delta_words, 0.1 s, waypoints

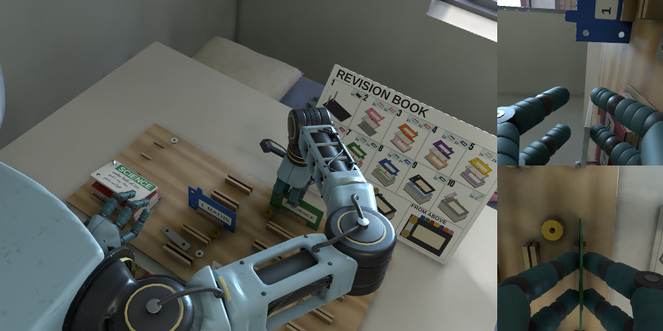R 170 818 603, 1 100 0, 54 0 84, 0, tips 19 -7 132, 19 9 131, -19 8 132, -19 -7 132. L -157 811 551, 53 9 85, -2 99 -10, 16, tips 18 16 131, 19 -16 131, -19 -16 131, -19 17 131. Base. Camera 897, 7 77 64, 100 -9 0

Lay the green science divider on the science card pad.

R right 1 up 16 tipleft 1t500504497i500491497m500492496r500506496 L right 4 up 5 near 26 tipaway 0 open 1t500500500i500500500m500499500r500499500 B500500500
